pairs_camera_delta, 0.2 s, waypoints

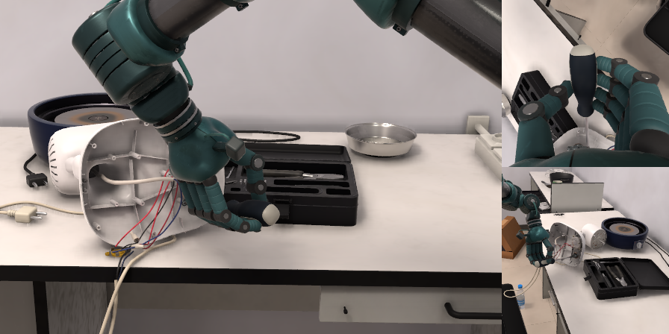R -6 56 1074, 54 73 41, -63 68 -37, 24, tips 0 -23 145, 35 19 146, 12 20 146, -12 18 146, -35 16 146. Camera 510, 2 -94 -33

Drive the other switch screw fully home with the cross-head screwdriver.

position x=-1 y=+0 z=+3 rotation rx=+0.1 ry=+0.0 rz=+0.0 grip=-15 thumb thumb_x=+0 thumb_y=+28 thumb_z=-13 index index_x=+0 index_y=-13 index_z=-4 middle middle_x=+0 middle_y=-14 middle_z=-5 ring ring_x=+0 ring_y=-10 ring_z=-3 little little_x=+0 little_y=-12 little_z=-5
